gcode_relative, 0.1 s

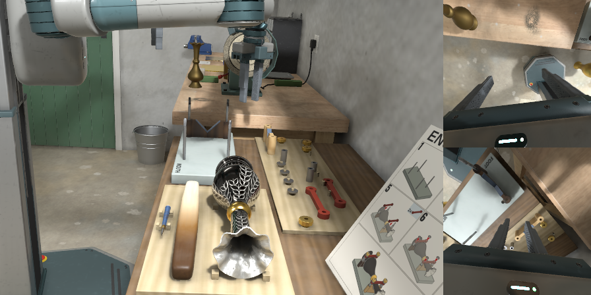R 612 -109 968, 0 0 -100, 92 40 0, 39. L 380 332 1078, 0 0 -100, 0 -100 0, 128. Base. Camera 180 -1302 1237, 27 91 -33, 96 -26 5

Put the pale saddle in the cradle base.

T1 G91 G1 X7.5 Y-2.3 Z-6.0 A0.0 B-0.1 C-4.0 S39.5
